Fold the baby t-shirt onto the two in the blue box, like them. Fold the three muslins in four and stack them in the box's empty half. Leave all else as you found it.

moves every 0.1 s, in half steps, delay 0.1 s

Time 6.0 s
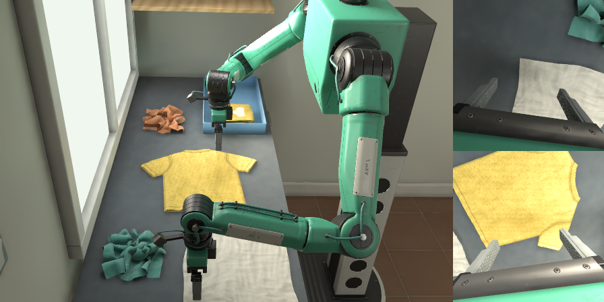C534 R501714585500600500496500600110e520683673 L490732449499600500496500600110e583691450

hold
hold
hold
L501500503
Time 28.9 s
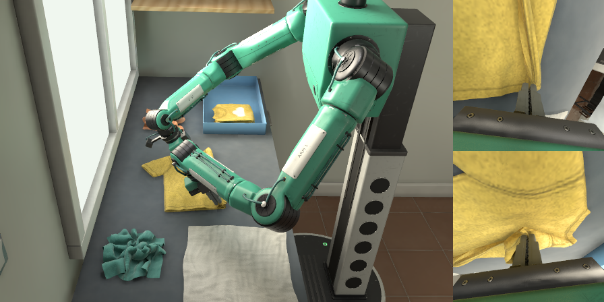C534 R480745597553584508486500599002e508676663 L502747543547588506587453513002e540691471

R527464507500500506500 L514494502e492490492
R527468507498500504500 L513494501502500496500e495494496
R527470507498500504500 L512494503
R528472505498500504500 L512494503501500498500
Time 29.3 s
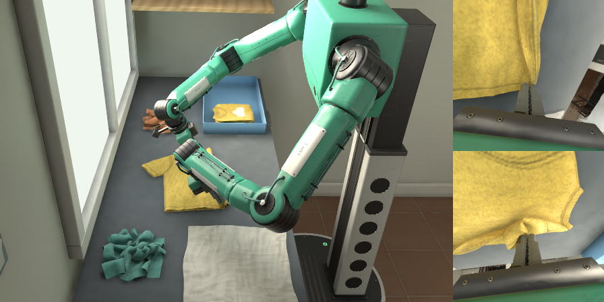C534 R485737599550587507486500599002e510674671 L505746543548587507587452512002e539689469

R528476505498500504500 L512496503499500497500
R530480506498500504500 L513496501500500496500
R532484507500500504500 L510496502502500496500
R536486508500500504500 L508494501502500496500
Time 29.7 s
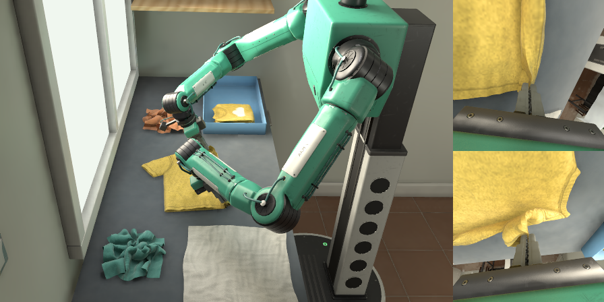C534 R491732600547588506486500599002e512674677 L507745544550586507586450512002e539689469

R538486507 L508494501500500496500
R540486508498500504500 L508496501500500496500e493496501
R542488509 L508498501502500496500e488490497
R540490508500500504500 L506496500502500494500e486488496
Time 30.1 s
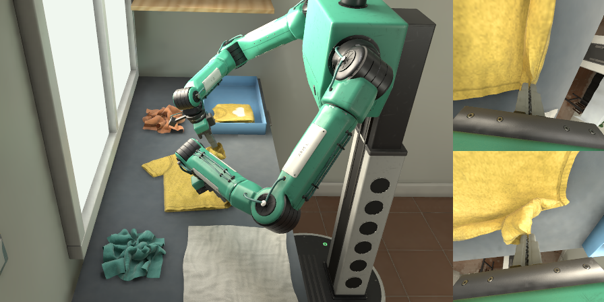C534 R499730602544590506486500599002e515674683 L509744544552585507584447512002e539689469

R538490507 L504496500500500494500e487488499
R534490506499500502500 L504496500500500496500e491494501
R528492505499500502500 L504498502502500496500
R520494504 L504498502502500494500
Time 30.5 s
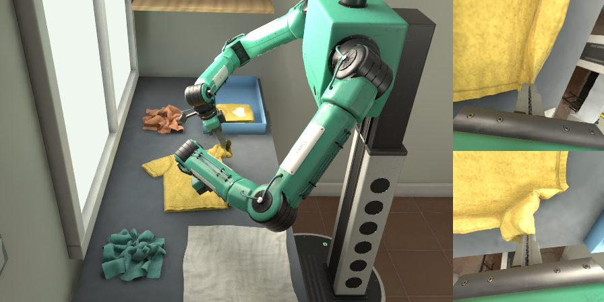C534 R507728603541591506486500599002e518674687 L510744544556583508582444512002e537687468

R513496501 L503496499500500494500
R504500502 L501498498500500494500
R496502500500500496500 L500498500500500494500
R489504500501500492500 L497498501500500494500e489494506
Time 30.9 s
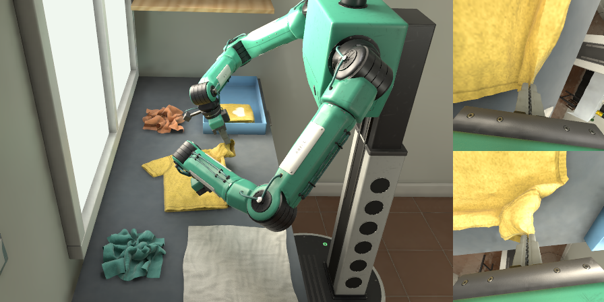C534 R509727604541591506486500599002e519674688 L510743544559580509579440511002e537687468

R486504498502500490500e483492484 L496498500500500494500e483488504
R479506498503500488500e475484481 L496498498501500492500e483488504
R476508496502500486500e477488477 L496498498501500492500e482490506
R476510496502500484500e481496473 L496498500501500492500e485494509
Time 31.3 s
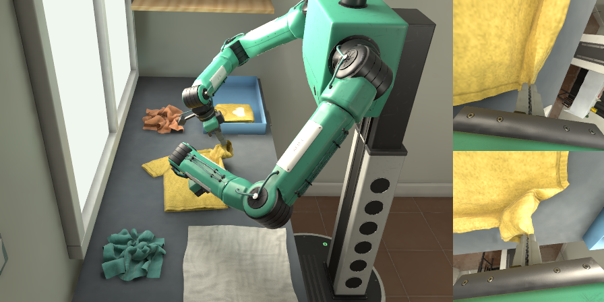C534 R506729603548587507486500599002e516672685 L509743544563577509576436511002e534686469

R475510498502500484500e476490470 L496498500501500492500e488498512
R475510498502500484500e471482471 L496498498502500490500e486494512
R473510497501500483500e473486465 L494498498502500490500
R475512498502500484500e476488464 L494498498501500492500e481490509
